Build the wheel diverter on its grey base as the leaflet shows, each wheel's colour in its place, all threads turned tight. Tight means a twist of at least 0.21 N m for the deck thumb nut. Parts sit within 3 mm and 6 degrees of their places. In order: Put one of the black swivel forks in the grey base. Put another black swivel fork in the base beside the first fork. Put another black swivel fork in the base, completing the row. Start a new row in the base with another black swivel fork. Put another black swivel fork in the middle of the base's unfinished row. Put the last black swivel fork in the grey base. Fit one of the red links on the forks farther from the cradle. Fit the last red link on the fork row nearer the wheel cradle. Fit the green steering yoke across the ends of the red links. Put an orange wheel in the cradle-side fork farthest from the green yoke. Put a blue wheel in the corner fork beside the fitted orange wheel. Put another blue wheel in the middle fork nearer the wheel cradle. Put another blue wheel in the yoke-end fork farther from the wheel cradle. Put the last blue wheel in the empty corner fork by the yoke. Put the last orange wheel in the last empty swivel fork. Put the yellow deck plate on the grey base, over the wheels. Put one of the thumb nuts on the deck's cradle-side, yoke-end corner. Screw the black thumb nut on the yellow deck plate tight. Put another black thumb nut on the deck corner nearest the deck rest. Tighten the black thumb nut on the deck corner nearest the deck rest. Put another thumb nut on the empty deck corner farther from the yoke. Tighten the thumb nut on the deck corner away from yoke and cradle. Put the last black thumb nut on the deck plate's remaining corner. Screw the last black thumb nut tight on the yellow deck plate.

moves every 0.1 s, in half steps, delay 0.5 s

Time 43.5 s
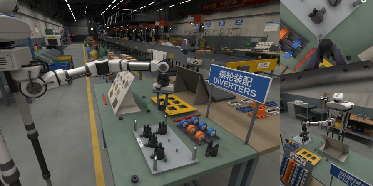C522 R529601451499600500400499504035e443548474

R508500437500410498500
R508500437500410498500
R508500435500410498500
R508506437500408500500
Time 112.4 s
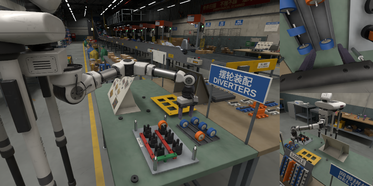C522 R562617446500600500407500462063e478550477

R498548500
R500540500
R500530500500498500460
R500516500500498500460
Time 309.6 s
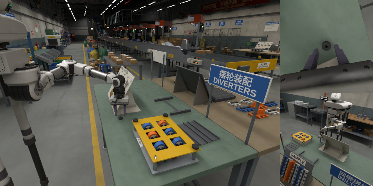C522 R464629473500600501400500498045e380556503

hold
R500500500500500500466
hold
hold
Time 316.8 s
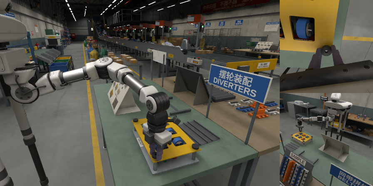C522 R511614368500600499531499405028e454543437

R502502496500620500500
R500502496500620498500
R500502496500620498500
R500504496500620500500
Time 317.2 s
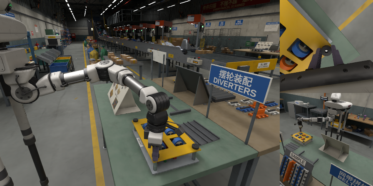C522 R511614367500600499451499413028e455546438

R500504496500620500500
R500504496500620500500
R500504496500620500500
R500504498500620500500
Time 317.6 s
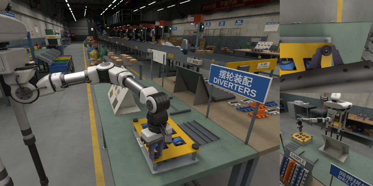C522 R511614367500600499405500468028e455548439

R500504498500620500500
R500504498500620500500
R500504498500620500500
R500504498500620500500
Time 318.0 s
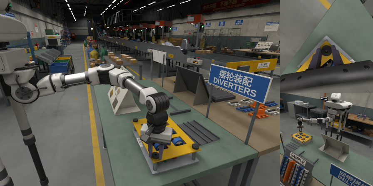C522 R511615367500600499412501548028e455550439

R500504498500620500500
R500504498500612500510
R500504498500574500500
hold
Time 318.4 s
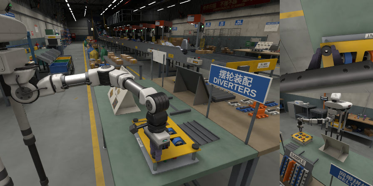C522 R510615368500600499476501597028e455552439

R500504496500506500500
R500500498500494500500
R500498500500454500500
R500498500500410500500
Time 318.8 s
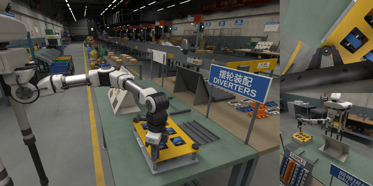C522 R510615368500600499552501585028e455553440

R500500500500384500500
R500500500500378500500
R500500500500378500500
R502500498500378500500
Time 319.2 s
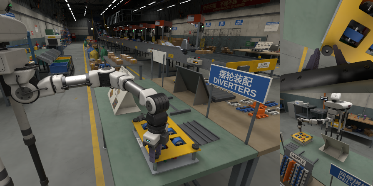C522 R510615367500600499548501588038e455553439

R502500498498378500500
R502500500498378500500
R500500502500380500500
R500500500500380500500
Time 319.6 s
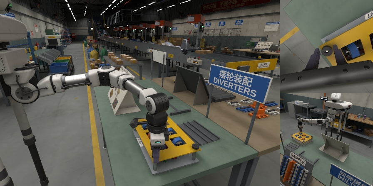C522 R510615367500600499478501597038e455552439

R500500498500380500500
R502500500500378500500
R502498502500378500500
R502498502498378498500
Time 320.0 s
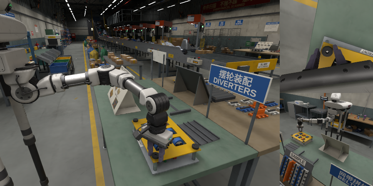C522 R511615367500600499412501548038e455550439

R500500500498380498500
R500500502500380500500
R500500500500378500500
R500498500500378500500
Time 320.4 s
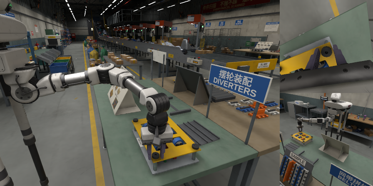C522 R511615367500600499406500466038e455548438

R498500500500378500500
R500500502498380500500
R500500500498380500500
R500500502500378500500
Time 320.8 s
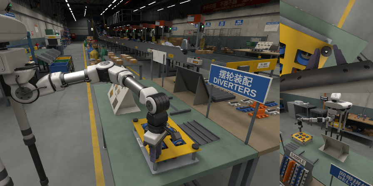C522 R511615367500600499463499407038e455545438

R500500500500378500500
R500498500500380500500
R498500500500380500500
R498500502500386500462
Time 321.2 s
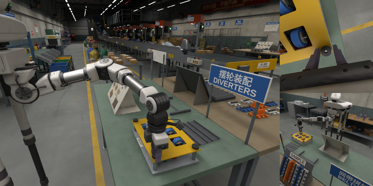C522 R511615367500600499545499411038e454542437

R500500502500424500500
hold
hold
hold
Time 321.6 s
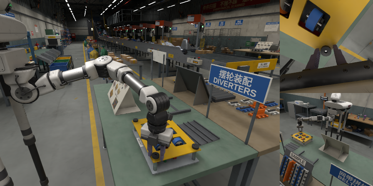C522 R511615367500600499597499474038e454538436

hold
hold
hold
R502500500500546500500
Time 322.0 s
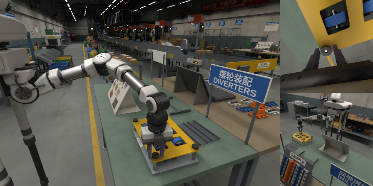C522 R511615367500600499598500518028e454537435

R502500500500594500500
R502500500500620500500
R502500500500622500500
R502500498500622500500
R502500498500622500500
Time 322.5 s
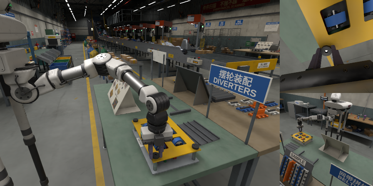C522 R511615367500600499600500508028e454537435

R502500498500624500500
R502500498500624500500
R502500498500624500500
R502500496500622500500
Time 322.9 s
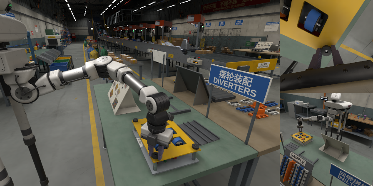C522 R511615368500600499573500432028e454541436

R502500496500622500500
R502500496500624500500
R502500496500624500500
R500500496500624500500
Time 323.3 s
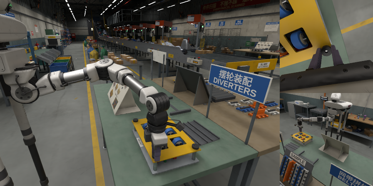C522 R511615368500600499487499401027e455544437

R500500496500622500500
R500500496500622500500
R500500496500624500500
R500500496500624500500
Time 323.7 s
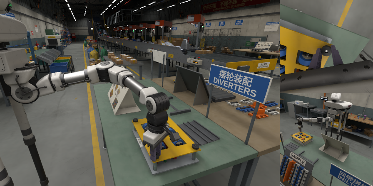C522 R511615367500600499417500444027e455547438

R500500496500624500500
R500500496500622500500
R500500498500624500500
R500500498500624500500
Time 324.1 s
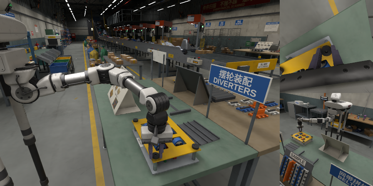C522 R511615367500600499401500515027e455549439

R500500498500624500500
R500500498500622500500
R500500498500622498500
R500500498500616498511
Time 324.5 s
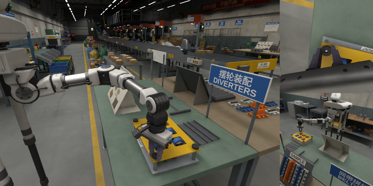C522 R511615368500600499445501584027e455551439

R500500498500576500500
R500500498500532500500
hold
hold
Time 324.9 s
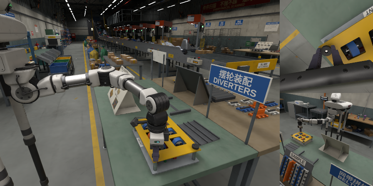C522 R510615368500600499526501596027e455553440

hold
R500500500500492500500
R500500500500452500500
R500500498500410500500
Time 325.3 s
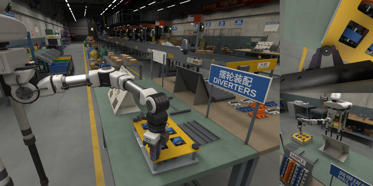C522 R510615367500600499557501582038e455553440

R500500498500384500500
R500500498500380500500
R500500500500378500500
R500500500498378500500
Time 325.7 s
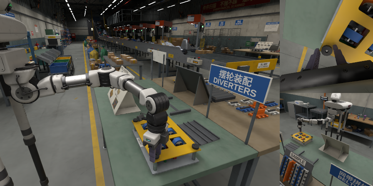C522 R511615367500600499547501588038e455553440

R500500500498378500500
R502500500500380500500
R502500500500380500500
R502500500500378500500
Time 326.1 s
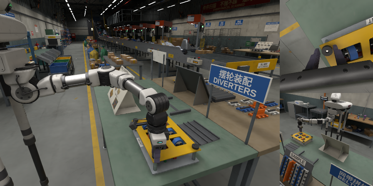C522 R510615367500600499468501595038e455552439

R500500500498378500500
R500500500498380500500
R500500502500380500500
R502500502500378500500
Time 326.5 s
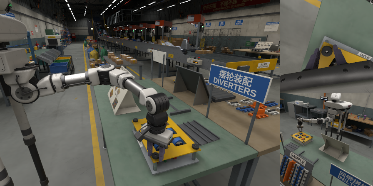C522 R511615367500600499408501539038e455550438

R502500500500378500500
R500500500500378500500
R500500500500380500500
R500498500500380498500
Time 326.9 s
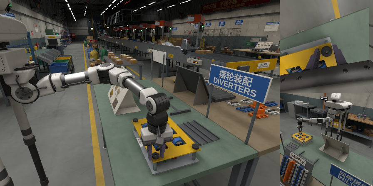C522 R511615367500600499410500457038e455548438

R500500502500378500500
R500500502498378500500
R500500500498378500500e498492500
R498500502500380500500
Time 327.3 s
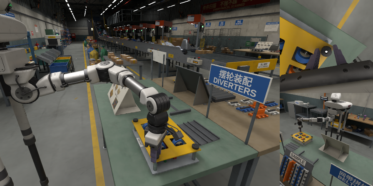C522 R511615367500600499483499401038e455545437

R498500500500380500500
R500500500500380500500
R500500500500378500500
R498500500500386500462
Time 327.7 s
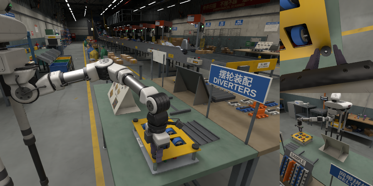C522 R511615367500600499554499416038e454543437

R500500500500426500500
R500498500500470500500
hold
hold
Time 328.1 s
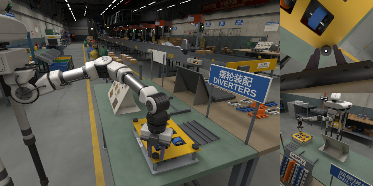C522 R511615367500600499599499485038e454540436

R500500502500500500500
hold
hold
R500500502500546500500
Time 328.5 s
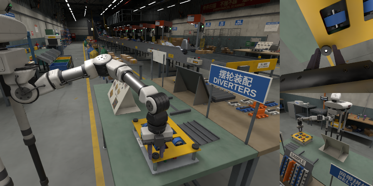C522 R511615367500600499598500518027e454538435

R502500500500594500500
R502500500500620500500
R502500500500622500500
R502500500500622500500
R502500500500622500500
R504500500502620500500
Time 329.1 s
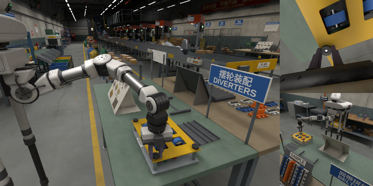C522 R511615367500600499600500498027e454539436

R504502498502620500500
R504502498500622500500
R504502498500622500500
R504502498500622498500
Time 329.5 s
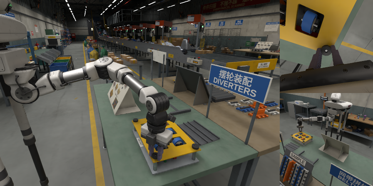C522 R510615367500600499565499424027e454543437

R504502496500622498500
R504502496500622498500
R502502496500620498500
R502502496500620498500
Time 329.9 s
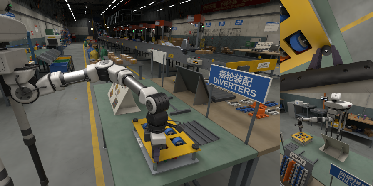C522 R510615368500600499486499401027e455546438

R501502494500622500500
R501502494500622500500
R499502494500622498500
R499502494500622498500
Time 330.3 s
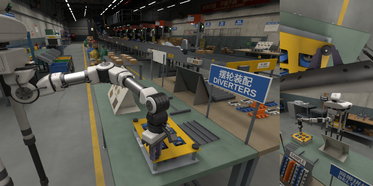C522 R511615368500600499417499445027e455548439

R500502496500622500500
R498502496500622500500
R498502496500622500500
R498502496500622500500
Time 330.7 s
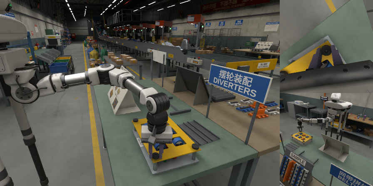C522 R511615368500600499403500525027e455550439

R498502496500622500500
R498502496500622500500
R498502498500614500511
R498502498500576500500
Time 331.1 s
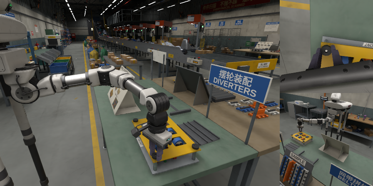C522 R511615368500600499455501589027e455552439

R498502498500532500500
hold
hold
hold
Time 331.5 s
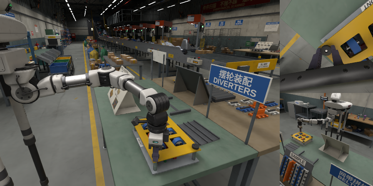C522 R511615368500600499537501593027e455553439

R500500500500492500500
R500500498500454500500
R500500498500410500500
R500498498500384500500
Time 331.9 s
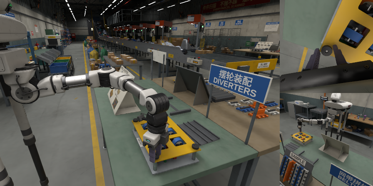C522 R510615367500600499557501582038e455554440

R500498500500378500500
R500500500500378500500
R500500500498380500500
R502500500498380500500
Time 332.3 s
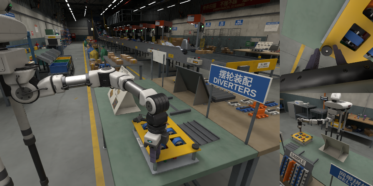C522 R510615367500600499530501595038e455553439

R502500500500378500500
R500500500500378500500
R500500500500378500500
R500500500498380500500
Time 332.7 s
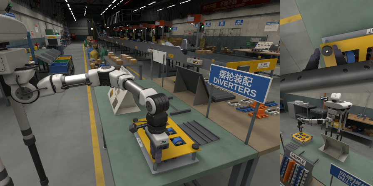C522 R510615367500600499440501580038e455552439

R502500500500380500500
R502500500500378500500
R502500500500378500500
R500500500500378498500
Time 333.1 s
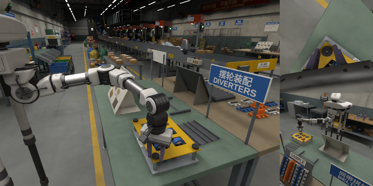C522 R511615367500600499402500518038e455550439

R500500502500380500500
R500500502498380500500
R500500500498378500500
R500500500500378500500
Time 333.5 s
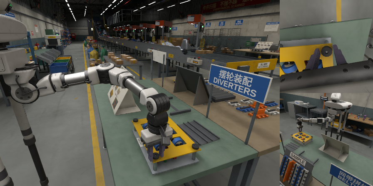C522 R511615367500600499428499430038e455548438

R500500500500380500500
R500498502500380500500
R498500502500378500500e498490500
R498500500500378500500
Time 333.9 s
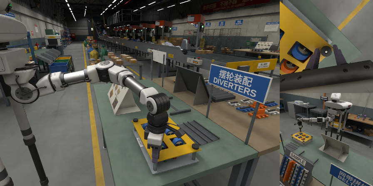C522 R511615367500600499505499400038e455545438

R500500500500378500500
R500500500500380500500
R500500502500386500462
R498500500500426500500
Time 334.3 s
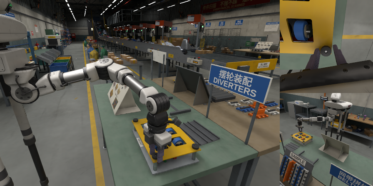C522 R511615368500600499570499429038e454542437

R500500500500470500500
hold
hold
hold
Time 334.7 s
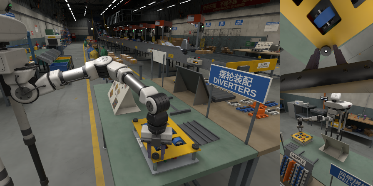C522 R511615367500600499600500504038e454539436

hold
hold
R500500500500546500500
R502500500500594500500
